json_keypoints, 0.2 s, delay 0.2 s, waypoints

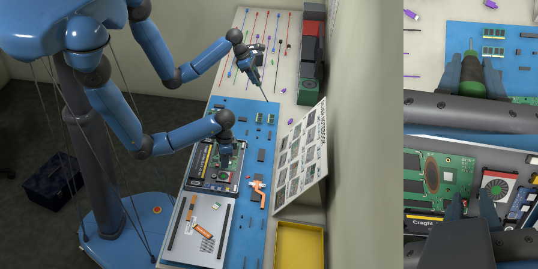R 467 -44 63, 0 1 -100, 31 -95 -1, 26. L 541 382 183, 47 -1 -88, -11 -99 -5, 30. Base. Camera 618 -1194 1259, -15 73 -67, 98 19 -1
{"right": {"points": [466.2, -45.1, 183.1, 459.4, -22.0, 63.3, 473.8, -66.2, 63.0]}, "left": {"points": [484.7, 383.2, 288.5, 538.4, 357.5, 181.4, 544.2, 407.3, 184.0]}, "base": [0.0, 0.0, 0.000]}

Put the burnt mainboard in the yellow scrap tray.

{"right": {"points": [439.2, -31.2, 169.1, 439.6, -7.9, 49.2, 439.4, -54.3, 49.1]}, "left": {"points": [484.2, 382.7, 288.5, 538.6, 362.0, 181.6, 543.2, 401.7, 183.8]}, "base": [-0.2, 0.1, 0.001]}
